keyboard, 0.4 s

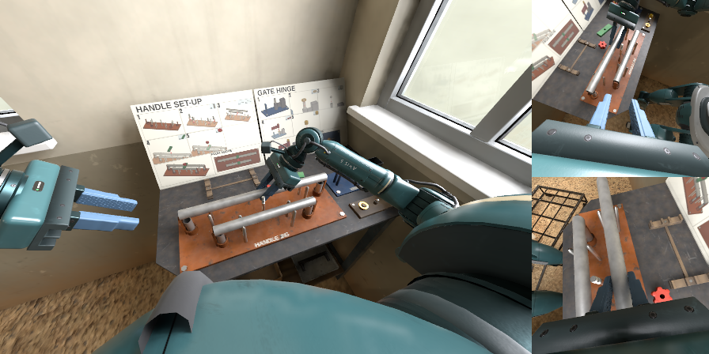R -10 429 366, -58 80 -17, -34 -5 94, 27. L -233 263 177, 56 76 33, 50 1 -87, 33. Base. Head -20 45. Camera 528, 0 70 71, 100 0 0

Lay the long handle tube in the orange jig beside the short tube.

R> a1 f14 x27
